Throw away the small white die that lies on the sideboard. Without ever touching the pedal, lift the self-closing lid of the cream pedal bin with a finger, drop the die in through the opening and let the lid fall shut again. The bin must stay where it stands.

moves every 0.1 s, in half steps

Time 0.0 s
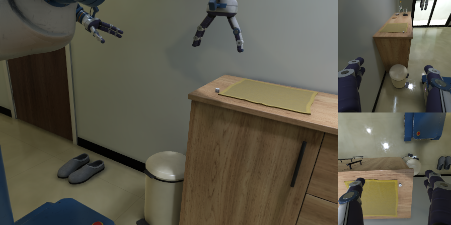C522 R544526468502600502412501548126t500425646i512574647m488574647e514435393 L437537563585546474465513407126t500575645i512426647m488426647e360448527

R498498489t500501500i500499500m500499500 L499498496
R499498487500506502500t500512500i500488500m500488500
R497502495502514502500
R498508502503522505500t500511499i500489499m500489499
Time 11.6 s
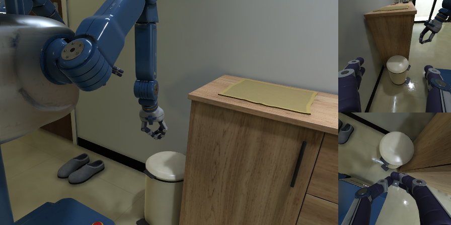C522 R497621489516592537599485494001t500489645i512500645m488514647e478486461 L437586563585546474465513407126t500575645i512426647m488426647e361496528

R497512497e508528502 L497512497e523544509
hold
hold
hold
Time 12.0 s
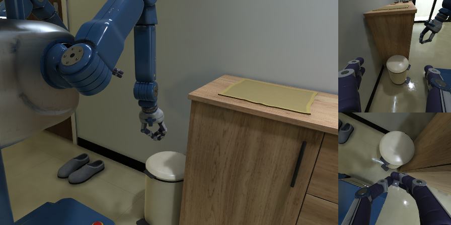C522 R497622489516592537599486494001t500489645i512500645m488514647e478487460 L437587563585546474465513407126t500575645i512426647m488426647e361498527

hold
hold
R493520505506502499500
R483544513511504498500
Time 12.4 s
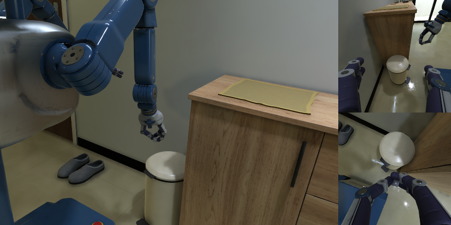C522 R496625490516590540599485492001t500489645i512500645m488514647e478490462 L437587563585546474465513407126t500575645i512426647m488426647e361498527

R477566520515504499500
R473580523518506500500
R471586522523508499500
R470592524525508497500
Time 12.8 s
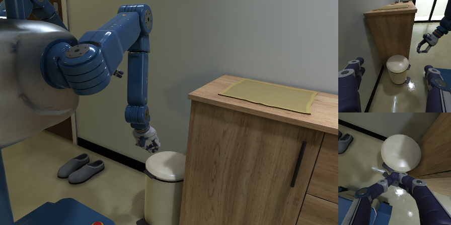C522 R491643496519584551598486486001t500489645i512500645m488514647e474510475 L437587563585546474465513407126t500575645i512426647m488426647e361498527

R470594524527508498500
R473594523527508498500
R475594521527510498500
R477594520529510498500
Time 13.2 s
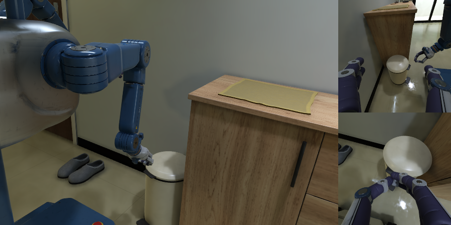C522 R485663502524572565597488477001t500489645i512500645m488514647e473539480 L437587563585546474465513407126t500575645i512426647m488426647e361498527

R478598518531510498500
R482596517531510498500
R487590514531510498500
R490584510531512497500
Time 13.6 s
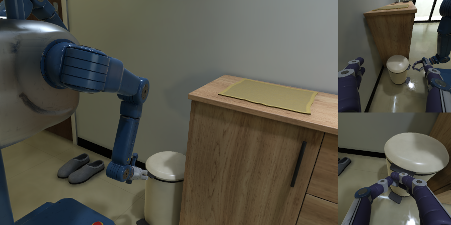C522 R481684506531555578594494467001t500489645i512500645m488514647e474569474 L437587563585546474465513407126t500575645i512426647m488426647e361498527

R494574507529510498500
R497564503525508497500
R500544502519506498500
R500530498515506499500
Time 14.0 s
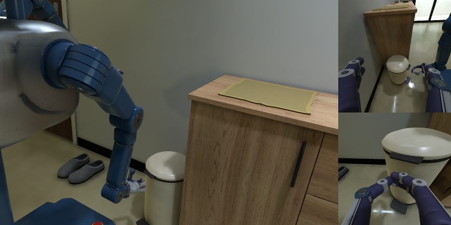C522 R481696507537540584592499461001t500489645i512500645m488514647e470591461 L437587563585546474465513407126t500575645i512426647m488426647e361498527

R502516498508504500500
R500506500504500499500
hold
R500498498500500500500
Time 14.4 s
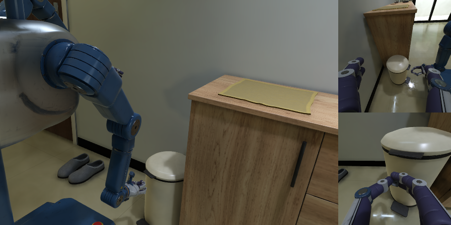C522 R481698508537537585592500460001t500489645i512500645m488514647e469596457 L437587563585546474465513407126t500575645i512426647m488426647e361498527

hold
hold
hold
hold
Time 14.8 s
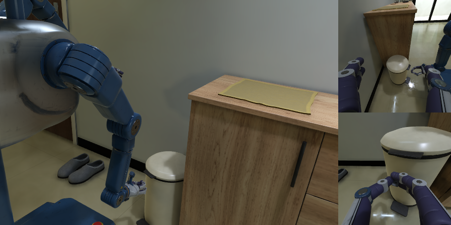C522 R481698507537537585591500460001t500489645i512500645m488514647e469596457 L437587563585546474465513407126t500575645i512426647m488426647e361498527

R500496500
R500494500
hold
hold
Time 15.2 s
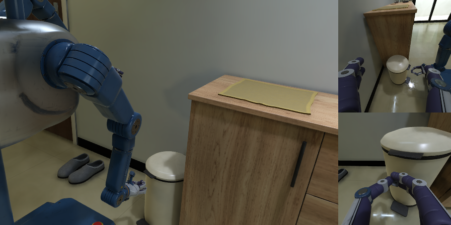C522 R481698508537538585591500460001t500489645i512500645m488514647e469595457 L437587563585546474465513407126t500575645i512426647m488426647e361498527

hold
R507498506
R514500511
R519498514
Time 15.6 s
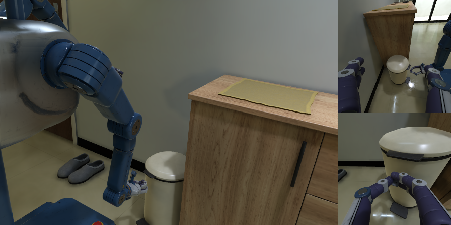C522 R483698509537537585591500460001t500489645i512500645m488514647e469595457 L437587563585546474465513407126t500575645i512426647m488426647e361498527

R521494517
R517486514
R512480509
R505472503
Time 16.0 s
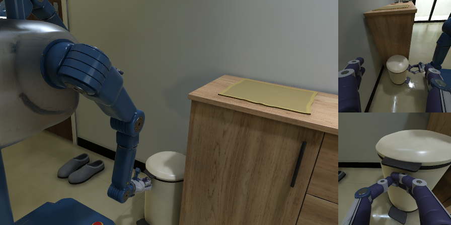C522 R487695512537538585592500460001t500489645i512500645m488514647e471593458 L437587563585546474465513407126t500575645i512426647m488426647e361498527

R502462500
R500450502
R502442502
R507430506
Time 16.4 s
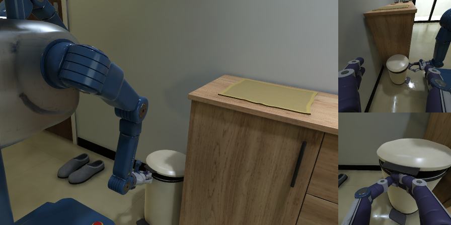C522 R487685513537538585592500460001t500489645i512499645m488514647e474584466 L437587563585546474465513407126t500575645i512426647m488426647e361498527

R510424510
R517426516
R526432524
R533444529
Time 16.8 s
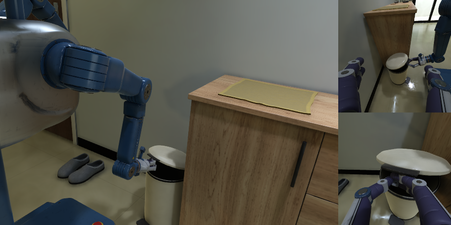C522 R492670517537538585592500460001t500489645i512499645m488514647e476569473 L437587563585546474465513407126t500575645i512426647m488426647e361498527

R536452532
R534466530
R533476528
R528488522
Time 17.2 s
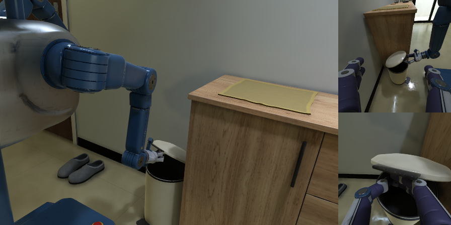C522 R499663524537537585591500460001t500489645i512499645m488514647e480560475 L437587563585546474465513407126t500575645i512426647m488426647e361498527

R521494517
R510498508
hold
R498498498t500507497i500501500m500486494
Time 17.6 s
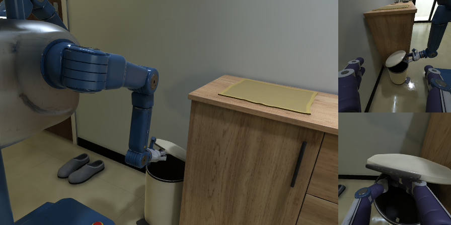C522 R501663526537537585592500460001t500489645i512499645m488514647e481560475 L437587563585546474465513407126t500575645i512426647m488426647e361498527

hold
Rt500506498i500501500m500489496
R498500498t500502499i500499500m500496499
R498502498t500499500i500501500m500501500
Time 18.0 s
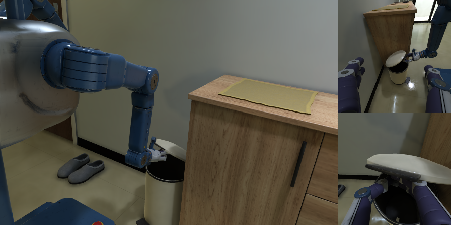C522 R501664526538537585591500460002t500488645i512500645m488515647e481560475 L437587563585546474465513407126t500575645i512426647m488426647e361498527

R498504498t500497500i500503500m500503500
R497502497t500495500i500506500m500505500
R497500497t500483500i500528501m500517499
R497500497t500477500i500540500m500523500
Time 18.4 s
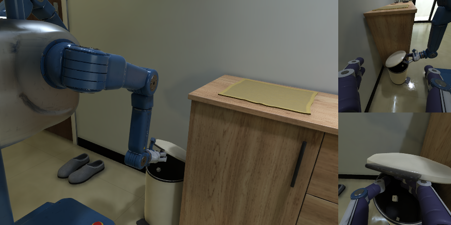C522 R501665525537538585591500460023t500478646i512512645m488524647e481561475 L437587563585546474465513407126t500575645i512426647m488426647e361498527

R490500490t500481500i500540499m500516500
R478502479t500490500i500533497m500507500
R462516467i500521497
R454532459
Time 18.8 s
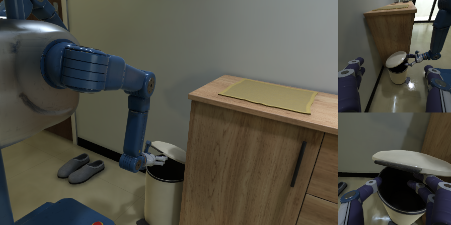C522 R495667520537538585592500460062t500464646i512550643m488536647e479563475 L437587563585546474465513407126t500575645i512426647m488426647e361498527

R450544455i500504500
R450546455i500494502
R453530451498500502500i500490503
R454510445493500503500i500487503
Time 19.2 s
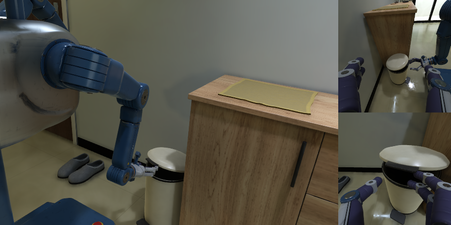C522 R485676510537539584591500460060t500464646i512546645m488536647e474573472 L437587563585546474465513407126t500575645i512426647m488426647e361498527

R456496439489500506500i500488502
R462486437486500507500i500489502
R467480436484500507500i500494501
R474476439482500506500i500498500
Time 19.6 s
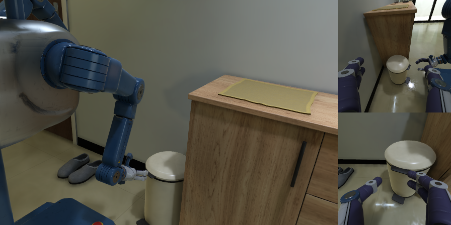C522 R477673496535550579592500460054t500464646i512535647m488536647e469570475 L437587563585546474465513407126t500575645i512426647m488426647e361498527

R480478449484500507500
R486482460487500505500
R492488478
R498494491498500502500
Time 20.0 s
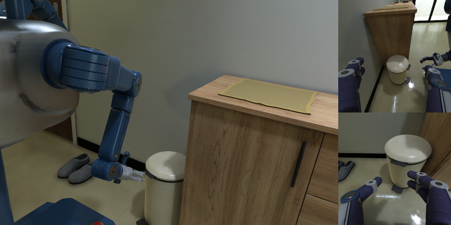C522 R475670489533557575592500460055t500464646i512535647m488536647e467565477 L437587563585546474465513407126t500575645i512426647m488426647e361498527

hold
hold
hold
hold
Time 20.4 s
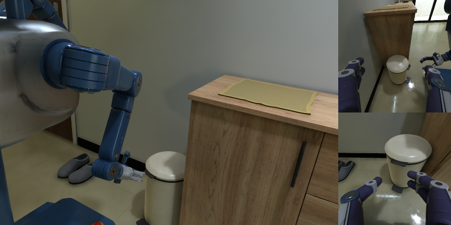C522 R475670489533558575592500460055t500464646i512535647m488536647e467564477 L437587563585546474465513407126t500575645i512426647m488426647e361498527

R498500500
hold
R498500498
hold
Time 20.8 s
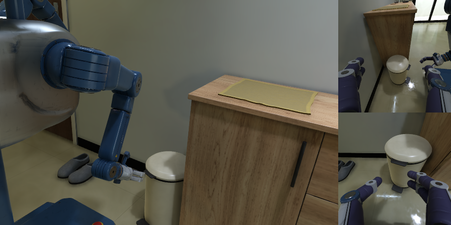C522 R474670489533558575592500460055t500464646i512535647m488536647e467565477 L437587563585546474465513407126t500575645i512426647m488426647e361498527

hold
hold
hold
hold
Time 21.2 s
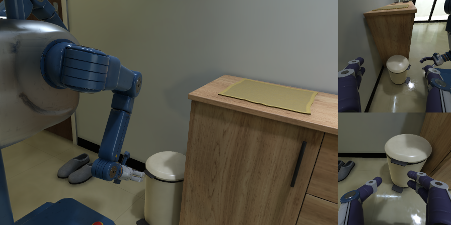C522 R475670489533558575592500460055t500464646i512535647m488536647e467565477 L437587563585546474465513407126t500575645i512426647m488426647e361498527

hold
hold
hold
hold
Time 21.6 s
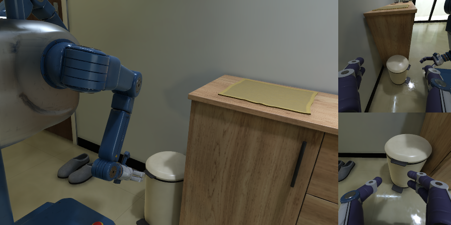C522 R475670489533558575592500460055t500464646i512535647m488536647e467565477 L437587563585546474465513407126t500575645i512426647m488426647e361498527

hold
hold
hold
hold
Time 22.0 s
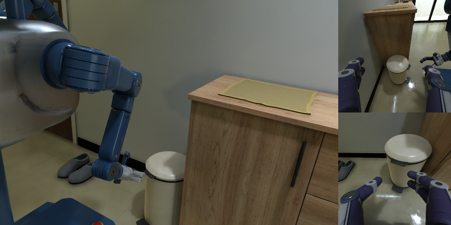C522 R475670489533558575592500460055t500464646i512535647m488536647e467565477 L437587563585546474465513407126t500575645i512426647m488426647e361498527

done
